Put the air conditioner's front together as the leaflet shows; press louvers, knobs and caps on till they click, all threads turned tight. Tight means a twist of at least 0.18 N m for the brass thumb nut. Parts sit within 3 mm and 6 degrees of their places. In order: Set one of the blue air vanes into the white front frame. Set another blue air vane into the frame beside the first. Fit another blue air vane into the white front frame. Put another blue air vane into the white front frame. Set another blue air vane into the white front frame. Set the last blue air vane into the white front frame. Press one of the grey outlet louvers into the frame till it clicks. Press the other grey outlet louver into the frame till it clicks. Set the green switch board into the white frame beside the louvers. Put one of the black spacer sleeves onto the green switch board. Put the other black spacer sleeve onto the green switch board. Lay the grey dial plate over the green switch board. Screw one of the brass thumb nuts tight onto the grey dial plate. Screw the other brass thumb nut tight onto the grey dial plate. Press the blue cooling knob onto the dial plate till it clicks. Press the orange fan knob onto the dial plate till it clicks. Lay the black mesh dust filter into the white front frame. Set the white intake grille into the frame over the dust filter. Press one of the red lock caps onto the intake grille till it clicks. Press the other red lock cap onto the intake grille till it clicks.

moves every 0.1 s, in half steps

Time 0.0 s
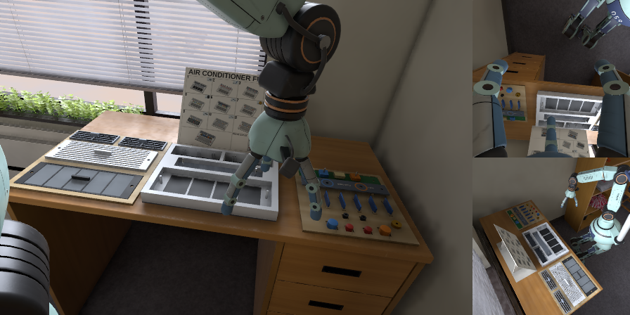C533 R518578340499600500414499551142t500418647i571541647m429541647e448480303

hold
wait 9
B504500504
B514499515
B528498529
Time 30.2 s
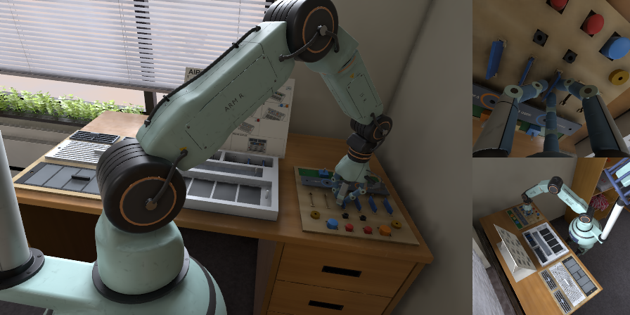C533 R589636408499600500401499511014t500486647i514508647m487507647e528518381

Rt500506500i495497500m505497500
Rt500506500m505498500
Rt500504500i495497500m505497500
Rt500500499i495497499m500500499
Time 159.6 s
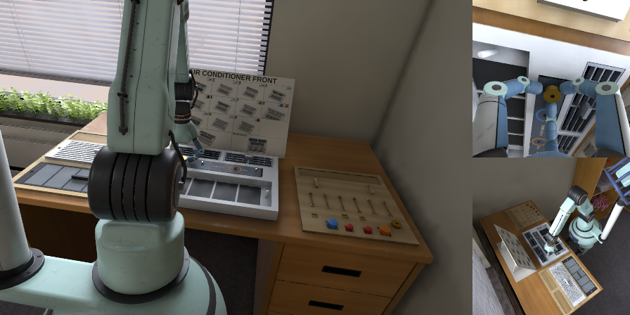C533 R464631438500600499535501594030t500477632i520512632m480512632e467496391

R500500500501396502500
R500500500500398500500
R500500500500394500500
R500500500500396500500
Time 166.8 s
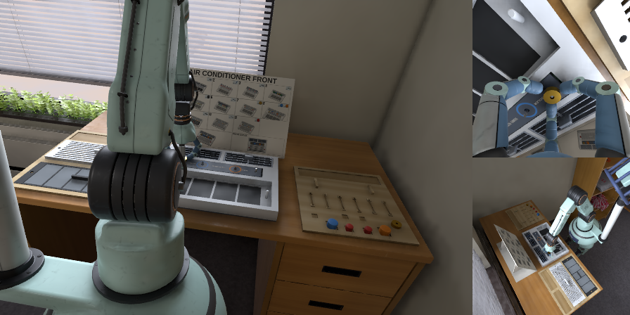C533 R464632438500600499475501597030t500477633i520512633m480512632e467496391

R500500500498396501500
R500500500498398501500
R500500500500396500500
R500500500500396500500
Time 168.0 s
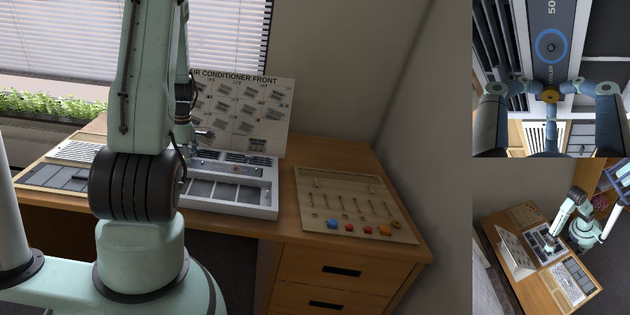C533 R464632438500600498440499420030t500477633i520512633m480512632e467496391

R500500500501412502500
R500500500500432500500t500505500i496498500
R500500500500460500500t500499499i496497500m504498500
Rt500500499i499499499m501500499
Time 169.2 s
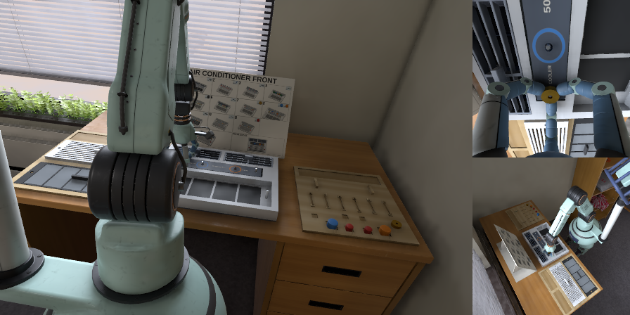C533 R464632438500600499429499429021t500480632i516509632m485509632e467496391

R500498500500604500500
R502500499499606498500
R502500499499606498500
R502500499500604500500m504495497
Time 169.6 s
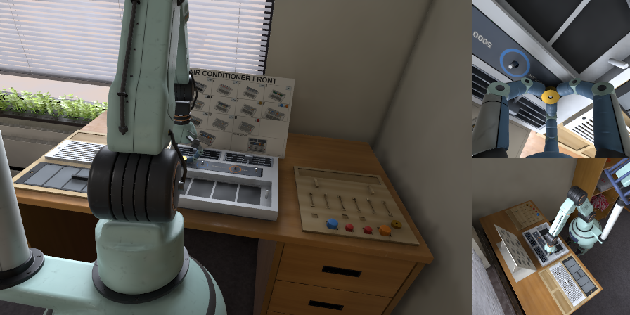C533 R464632438500600498400500501021t500481632i516509632m484510632e467496391

R502500499500604500500
R501500497500604500500
R501500497500606500500
R502500499499606498500
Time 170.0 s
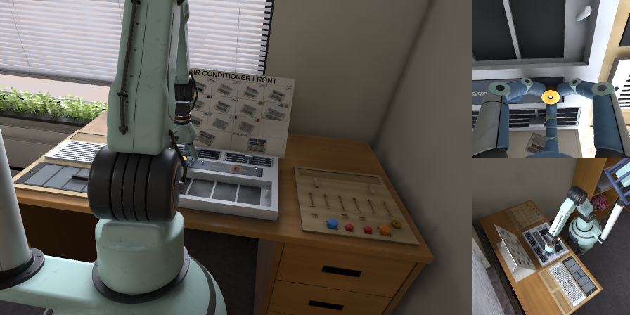C533 R464632438499600499423500564021t500481632i516509632m484510632e467496391

R501500497499604498500
R501500497500604500500
R501500497500606500500
R501500497500604500500
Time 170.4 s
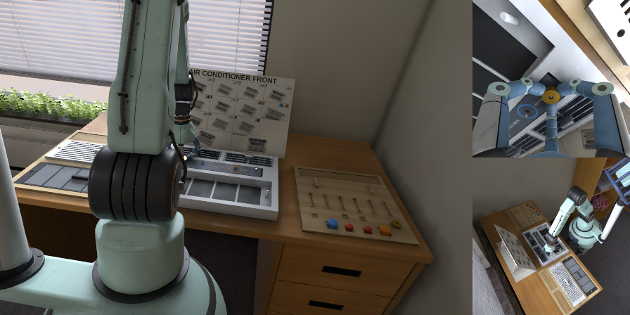C533 R464632439500600499501501600021t500481632i516509632m484510632e467496391

R501500497500604500500
R501500497500604500500
R500500496500604500500
R500500496500606500500
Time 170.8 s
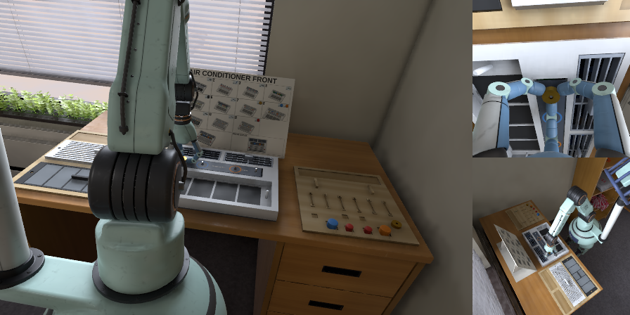C533 R464632439499600499572501570021t500481632i516510632m484510632e467496391

R500500496500604500500
R500500496499604498500
R500500496499606498500t500502500i494497497m504494497
R498500497500604500500
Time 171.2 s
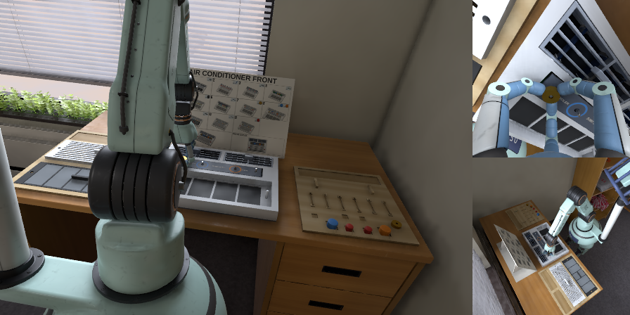C533 R464632439500600498600500498021t500481632i517509632m485510632e467496391

R498500497500604500500
R498500497500606500500
R499500498499604498500
R499500498499604498500
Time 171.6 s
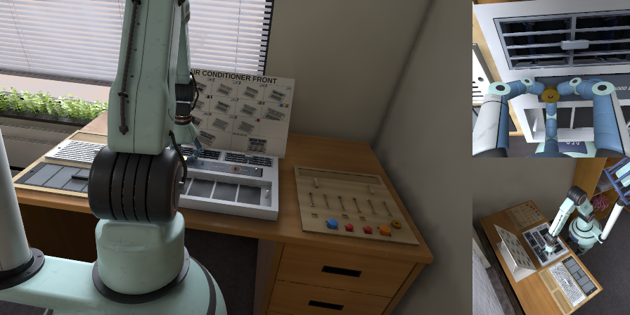C533 R464632438499600498570499428021t500480633i516509632m485509632e467496391

R499500498501600497500i495498498m503496498
R499500498502578499500t500501499i498499499m501499499
R497500499500546500500t500499500i501501500m499501500
R497500499500508500500t500497500i503502500m497502500
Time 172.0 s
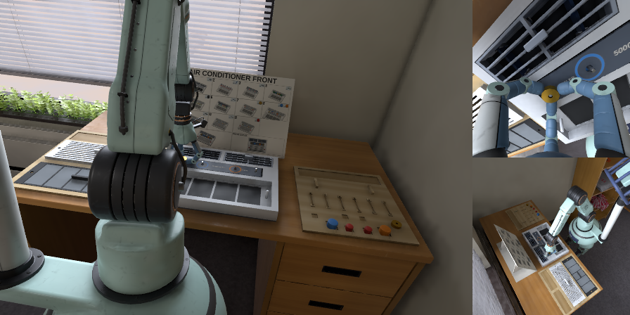C533 R464632438499600499528499404023t500479633i517509633m484510632e467496391

R500500500500472500500t500497500i503502500
R500500500500436500500
R500500500500410500500m498501500
R500500500500398500500
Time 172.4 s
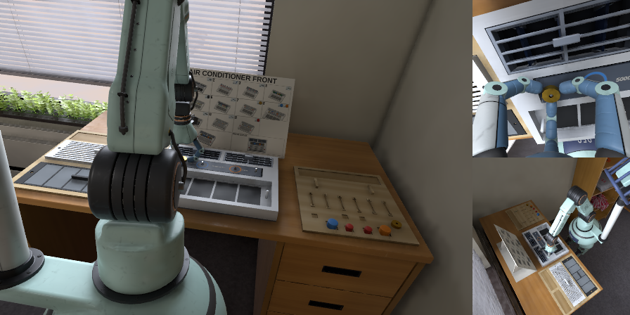C533 R464632438500600499573499431029t500477633i520511633m481511632e467496391

R500500500500396500500
R500500500500398500500m499500500
R500500500498396501500
R500500500499396503500
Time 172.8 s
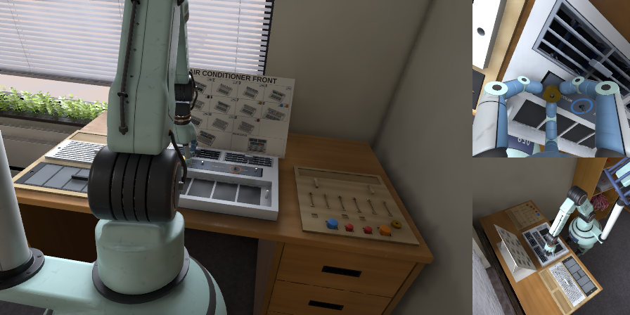C533 R464632438500600498600500503030t500476633i520511633m480511632e467496391

R500500500501396502500
R500500500500398500500
R500500500500396500500
R500500500500396500500
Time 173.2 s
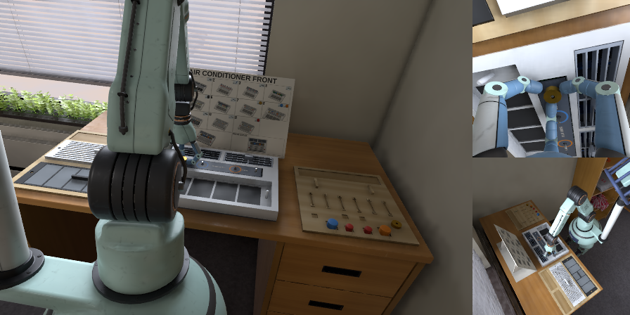C533 R464632438500600499569501572030t500476633i520511633m480511632e467496391

R500500500500396500500
R500500500498394501500
R500500500499396503500
R500500500501398502500
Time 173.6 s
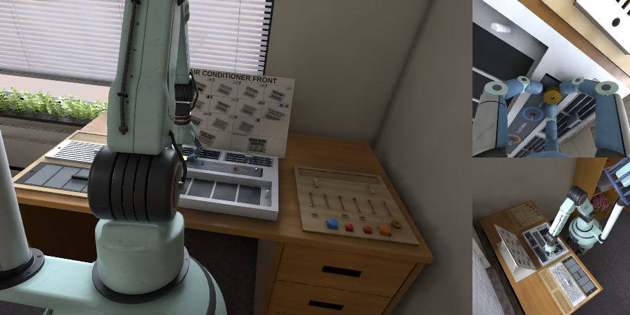C533 R464632438499600499497501600030t500476633i520511633m480511632e467496391

R500500500500398500500
R500500500500396500500
R500500500500396500500
R500500500500396500500
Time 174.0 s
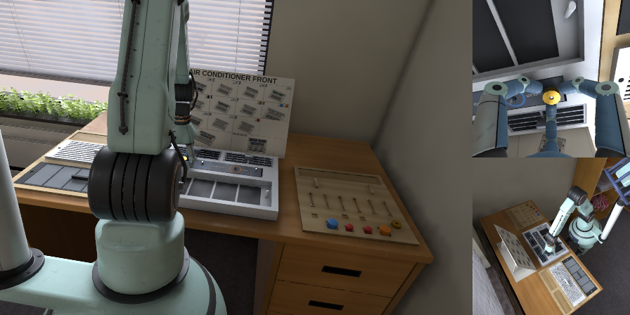C533 R464632438500600499427501569030t500476633i520511633m480511632e467496391

R500500500500394500500
R500500500500396500500
R500500500500396500500
R500500500501398502500
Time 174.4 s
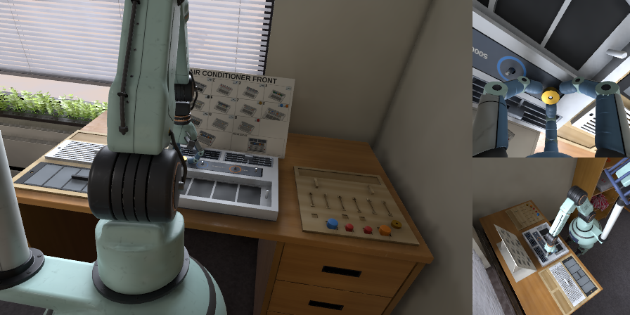C533 R464632438500600499400500497030t500476633i520511633m480511632e467496391

R500500500499398503500
R500500500500396500500
R500500500500396500500
R500500500500396500500
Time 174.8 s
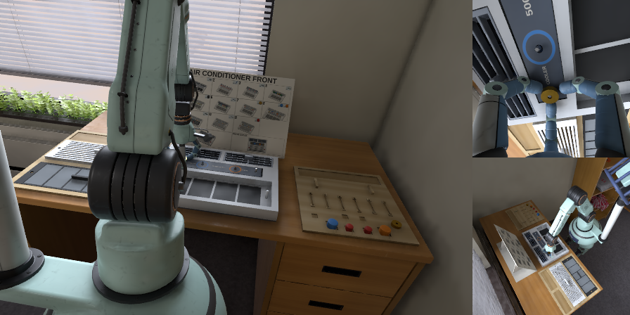C533 R464632438499600498431498428030t500476633i520511633m480511632e467496391

R500500500500396500500t500506499i496498500m504498500
R500500500500412500500
R500500500500430500500t500505500i496498500m504498500
R500500500500460500500t500499500i495498500m504498500
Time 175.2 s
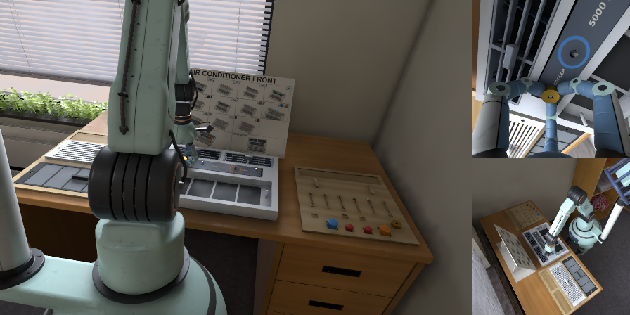C533 R464632438500600498484498401023t500480633i517510633m483510633e467496391

Rt500500499i499499499m501499499
Rt500502498i497498498m503498498
Rt500505497i495497496m505497496
R500500500500506500500
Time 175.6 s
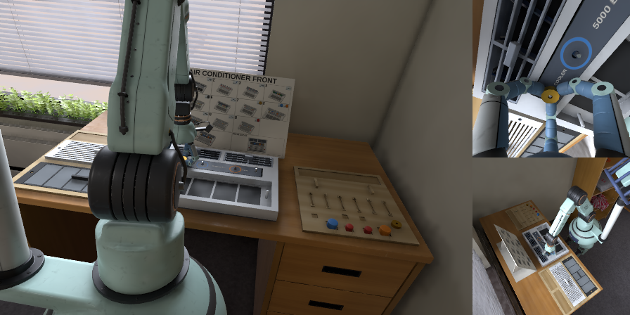C533 R464632438500600498485498401022t500480632i516509632m484509632e467496391

R499500498500528500500m505497497
R499500498500554500500
R500498500500578500500
R500498500500596500500m504497498
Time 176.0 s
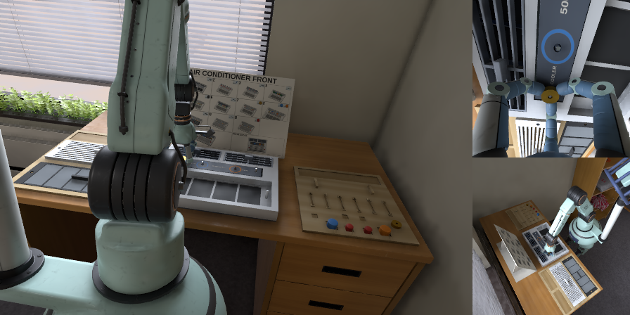C533 R464632438499600498443498418021t500480632i516508632m484509632e467496391

R500500500500602500500
R500500500500604500500
R500500500499604498500
R502500499499602498500
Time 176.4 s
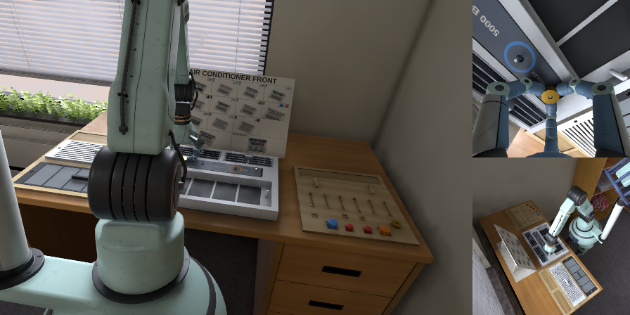C533 R464632438500600498402499482021t500480632i516509632m484510632e467496391

R502500499500604500500
R502498499500604500500
R502500499499604498500
R502500499499604498500t500503499i495497497m505495497
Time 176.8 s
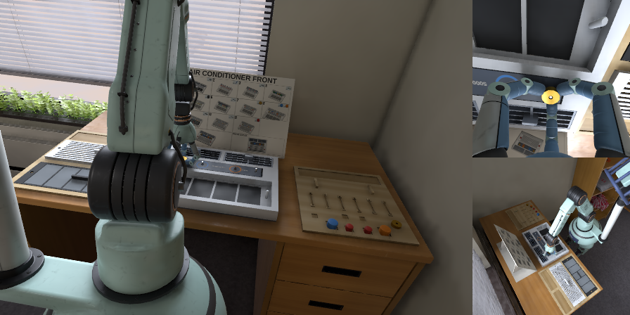C533 R464632438500600498418501557021t500481632i516509632m484510632e467496392

R501500497500602500500
R501500497500604500500m504494496
R501500497500606500500
R501500497500604500500
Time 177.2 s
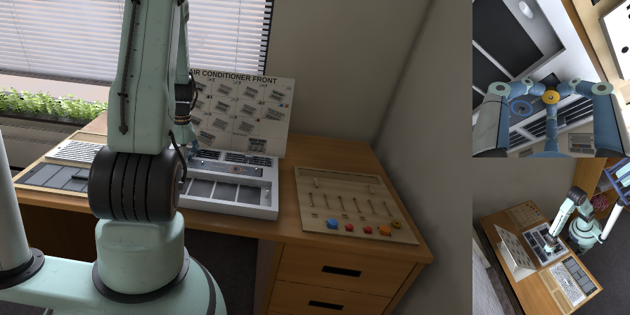C533 R464632439499600499481501598021t500481632i516509632m484510632e467496391

R501500497500604500500
R501500497500604500500
R501500497500606500500
R502500496499606498500
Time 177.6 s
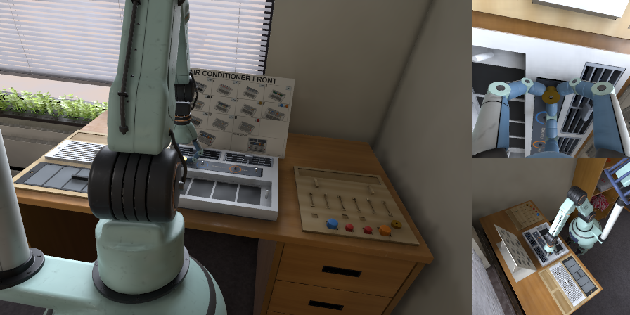C533 R464632439499600499556501583021t500481632i516509632m484510632e467496392

R500500496499604498500
R500500496500604500500
R500500496500604500500
R500500496500604500500i493498497m504494497
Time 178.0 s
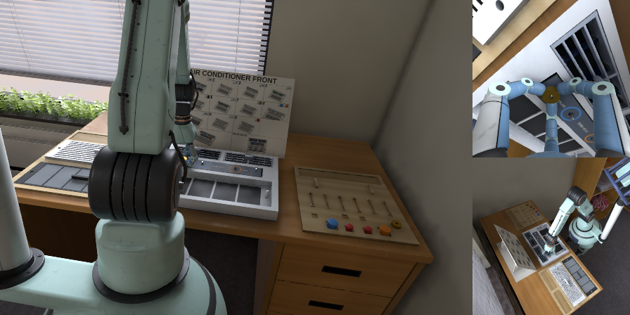C533 R464632439499600499598501519021t500481632i517509632m484510632e467496392

R500500496500606500500
R500500496499606498500
R498500497499602498500
R498500497499604498500
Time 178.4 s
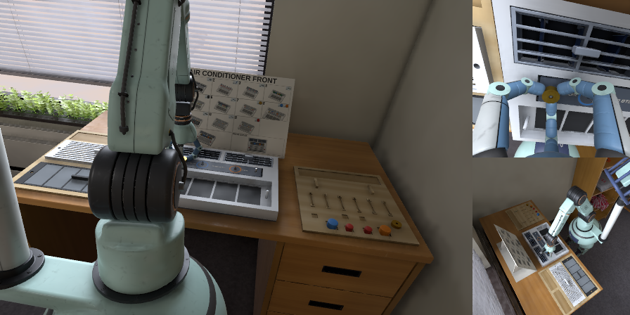C533 R464632438499600498583500444021t500481632i517509632m484509632e467496392

R498500497500604500500
R499500498502600499500t500502499i495498498m503496498
R499500498499574498500t500501499i498499499m501499499
R499500498499546498500t500499500i501501500m499501500
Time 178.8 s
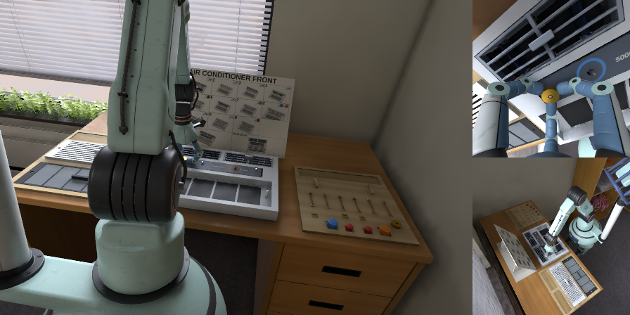C533 R464632438499600498533499406022t500480632i517508633m484509632e467496392

R497500499500508500500t500497500i503502500m497502500
R497500499500474500500
R500500500500438500500
R500500500500410500500i501501500
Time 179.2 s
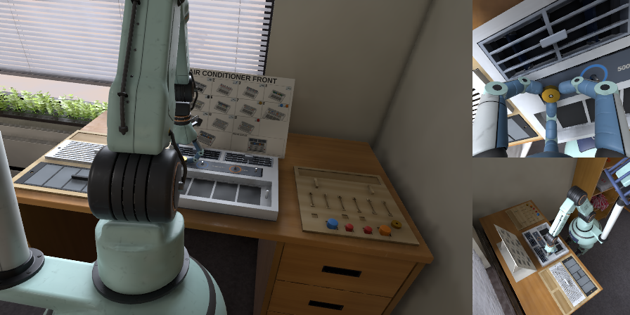C533 R464632438500600498559499419028t500477632i520510633m482511632e467496392

R500500500501396502500m499500500
R500500500501396502500
R500500500500394500500i500501500m499500500
R500500500500394500500
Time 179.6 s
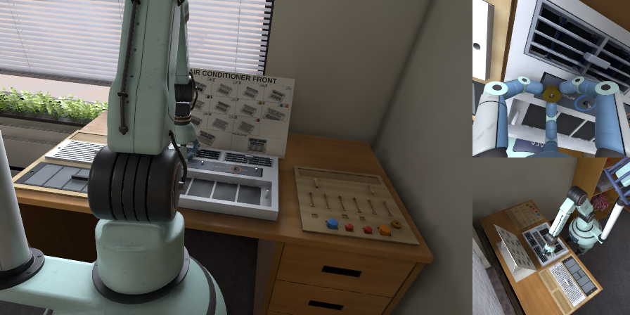C533 R464632438500600499599500485029t500477632i520511633m481511632e467496391

R500500500500398500500
R500500500500396500500
R500500500498394501500
R500500500498396501500
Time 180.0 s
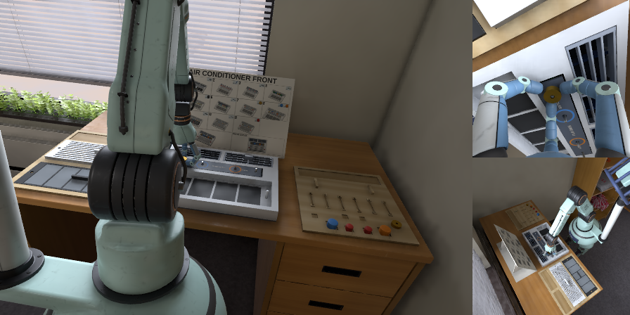C533 R464632438500600498581501559029t500477632i520512633m481511632e467496391

R500500500501396502500
R500500500501394502500
R500500500500394500500
R500500500500394500500
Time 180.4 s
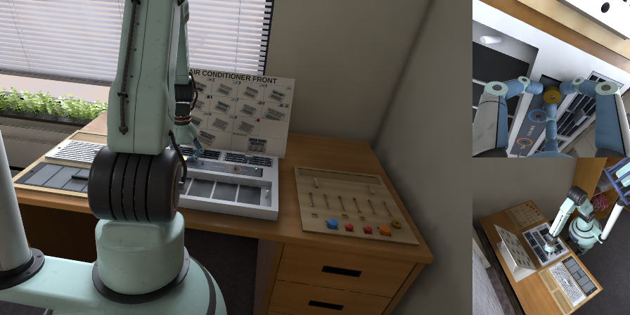C533 R464632438500600499516501599029t500477632i520512633m481511632e467496391

R500500500498396501500
R500500500500396500500
R500500500500396500500
R500500500500396500500
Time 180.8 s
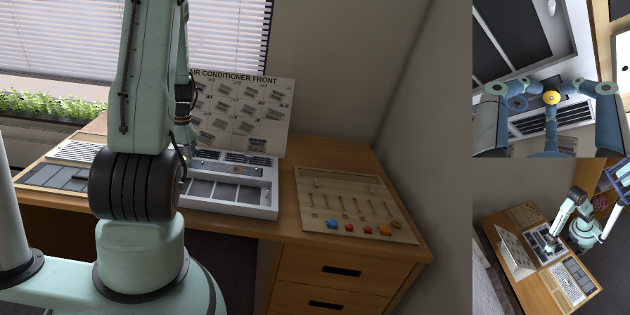C533 R464632438500600499441501581029t500477632i520512633m480511632e467496391

R500500500500396500500
R500500500500398500500
R500500500498394501500
R500500500498396501500
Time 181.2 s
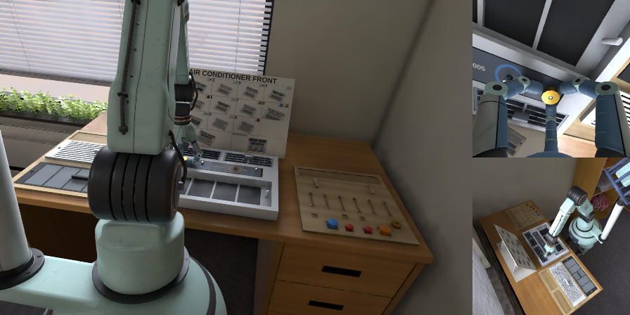C533 R464632438500600498401500516029t500477632i520512633m480511632e467496391

R500500500501398502500
R500500500501394502500
R500500500500394500500
R500500500500394500500
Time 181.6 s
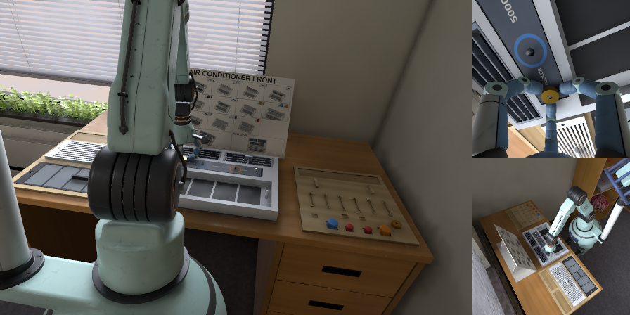C533 R464632438500600498419499441029t500477632i520512633m480511632e467496391

R500500500500396500500
R500500500501400502500t500505500i496497500m504498500
R500500500501412502500
R500500500500432500500t500505500i496497500m504498500
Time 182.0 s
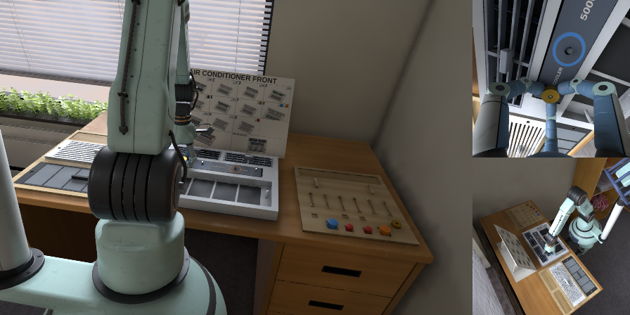C533 R464632438499600499475499403023t500480633i517510633m483510632e467496391

R500500500500460500500t500499500i495497500m504498501
R499500498t500501499i498499499m502499499
R499500498500498500500t500503498i495497497m504498497
Rt500505497i495497496m505497496
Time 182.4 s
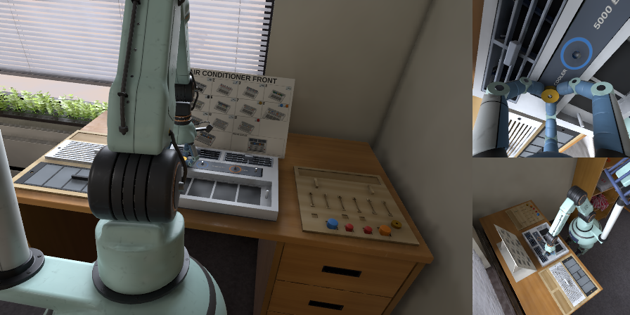C533 R464632438499600499487498401022t500479633i516509633m484509632e467496391

R500500500500504500500t500506497i493497495m506497496
R500500500500528500500t500508495i489494492m510495493
R500500500500554500500t500510494i487493491m512493491
R500498500499582498500
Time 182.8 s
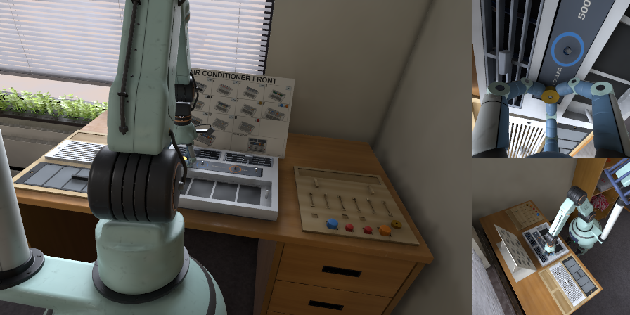C533 R464632438499600499460498409020t500481632i515508632m485509632e467496392

R500498500499602498500
R500498500502610499500
R500498500502612499500
R500498500500610500500
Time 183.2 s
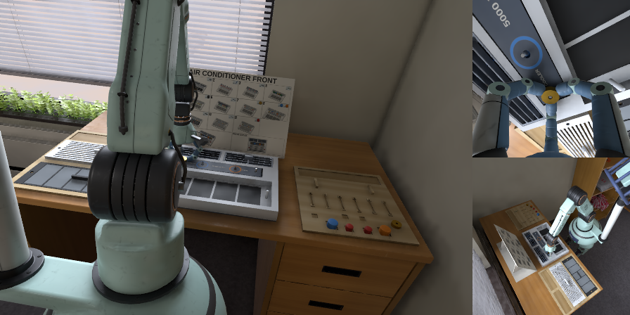C533 R464633438500600499406499467020t500481632i515508632m485509632e467496391

R500498500498612501500
R502498499500612500500
R502498499499612498500
R501498497499612498500
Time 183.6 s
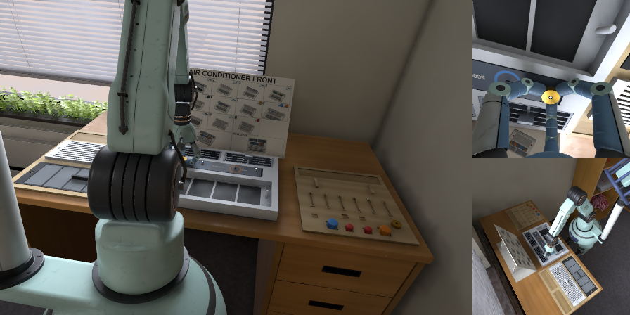C533 R464633438500600499413501549020t500482632i515508632m485510632e467496392

R502498499500608500500
R501498497500592500500i488494491m511491491
R501498497500578500500
R501498497500570500500
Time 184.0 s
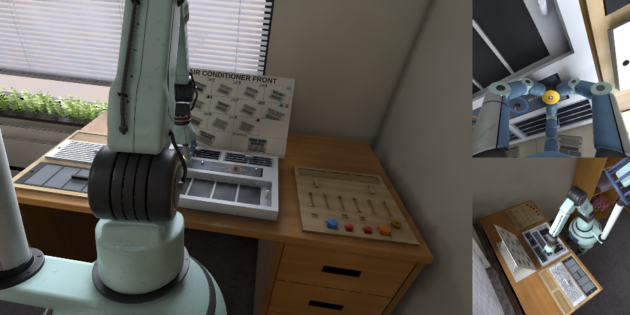C533 R464633439500600499462501592020t500482632i515508632m485510632e467496392

R501498497500568500500
R501498497500570500500
R501498497500570500500
R502498496500570500500
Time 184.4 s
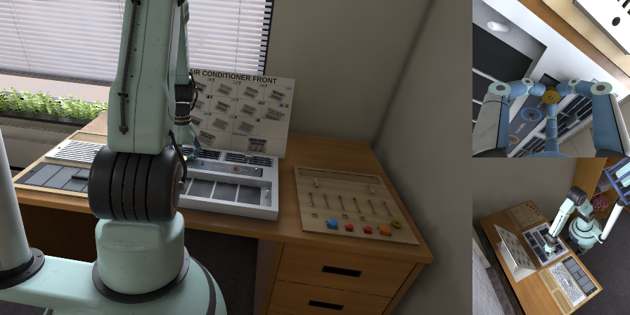C533 R464633439500600499513501599020t500482632i515508632m485510631e467496392

R502498496500570500500i487495492m511490492
R500498496500568500500
R500498496500570500500
R500498496500570500500
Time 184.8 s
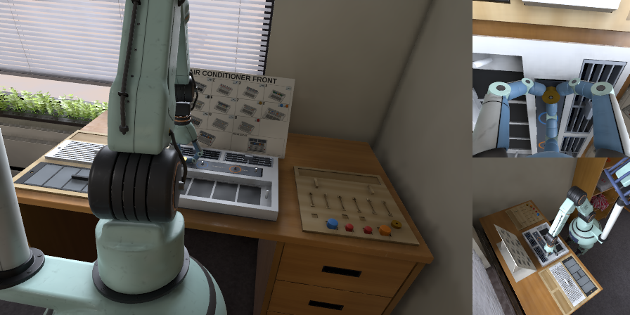C533 R464633439499600499561501580020t500482632i516509632m485510632e467496392

R500498496500570500500
R500498496500570500500
R500498496500570500500
R500498496499570498500
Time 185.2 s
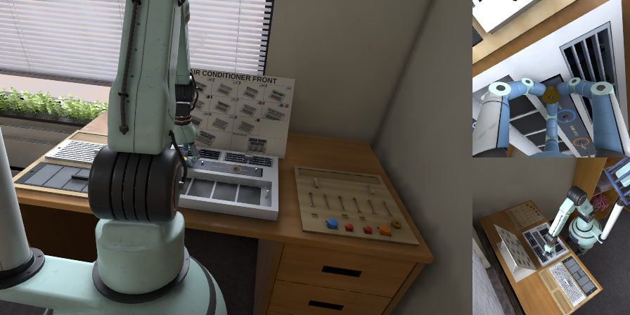C533 R464633439499600499592501538020t500482632i516508632m485510632e467496392

R500498496499566498500
R500498496500550500500
R498498497500534500500t500507496i485496491m509488492
R500500500500500500500
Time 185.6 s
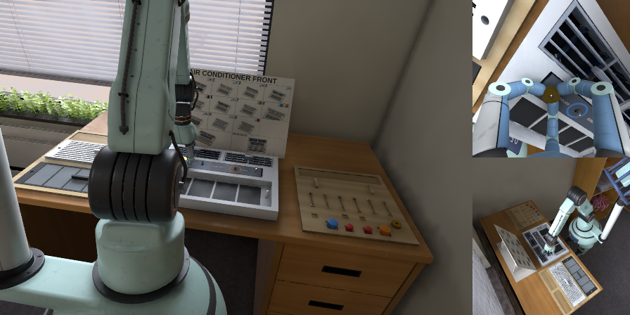C533 R464633439500600499600500508019t500481632i516509632m487511631e467496392

hold
hold
hold
hold
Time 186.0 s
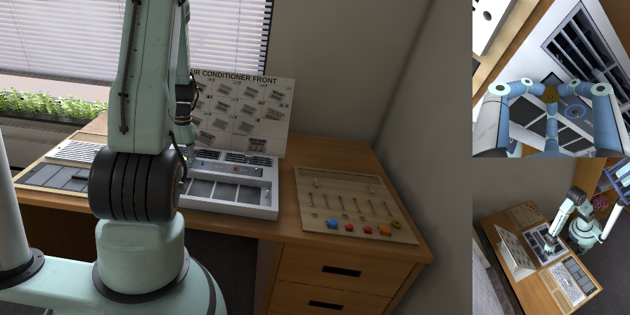C533 R464633439499600499599501513019t500481632i514510632m486510631e467496392

Rt500508495i488494492m508488492
hold
R499500498500508500500
R499500498500518500500
